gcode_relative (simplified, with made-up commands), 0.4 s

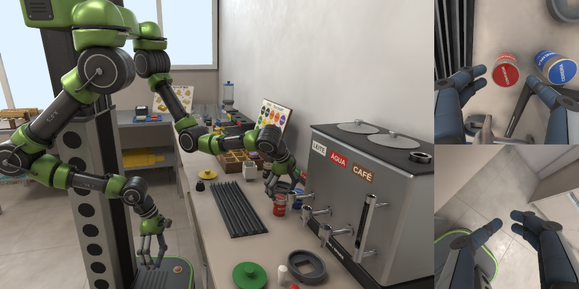R 175 -304 740, 14 -61 -78, -50 -72 48, 12, tips 0 -15 146, 12 14 147, -12 14 147. L 606 -94 870, 0 0 -100, 93 37 0, 62, tips 0 40 146, 12 -39 146, -12 -39 146. Base. Camera 383 -919 1358, -2 94 -34, 100 2 0

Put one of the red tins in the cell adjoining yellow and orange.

T1 G91 G1 X0.0 Y0.0 Z0.0 A0.0 B0.0 C0.0 S11.9
T2 G91 G1 X-0.1 Y0.0 Z-8.3 A0.0 B0.0 C0.0 S61.4
